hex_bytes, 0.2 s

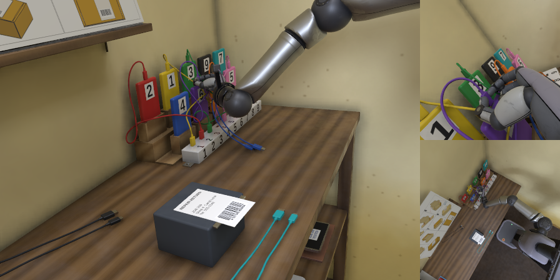R -57 251 1064, -86 -2 51, 51 -8 86, 1, tips 18 30 91, 15 49 92, 6 38 53, -8 36 47. Base. Camera 419, -3 38 93, 100 8 0

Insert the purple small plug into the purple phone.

80180C809809771845FFF800800800800800800800800800800800800800800800
